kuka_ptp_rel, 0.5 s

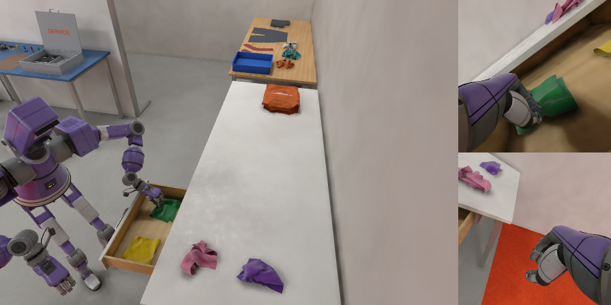R joints 106 63 -75 119 -125 75 -122, 533 -223 933, 0 0 -100, 100 0 0, 22, tips 15 28 124, 21 65 125, 4 66 125, -12 66 122. L joints 36 73 -57 126 -14 -67 105, 396 328 714, 21 9 -97, -89 -39 -23, 0, tips 15 -36 125, 22 -50 126, 6 -51 126, -12 -47 122. Torso joints 374. Base. Camera 1253 -253 1956, -41 63 -66, 83 56 2

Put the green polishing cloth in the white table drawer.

R: GRIP(22.3)
L: PTP_REL {A1 -0.78, A2 -0.23, A3 -0.28, A4 0.26, A5 -0.37, A6 -0.34, A7 0.20}
